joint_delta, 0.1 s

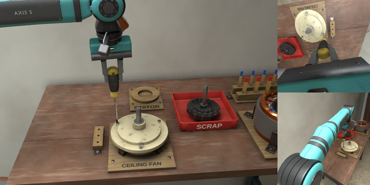R joints -29 -4 94 4 89 -87, 542 279 232, -3 6 -100, -90 -44 0, 31. Camera 841 -394 639, -26 80 -53, 95 30 -3

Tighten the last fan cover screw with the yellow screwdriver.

R495511490491528131491
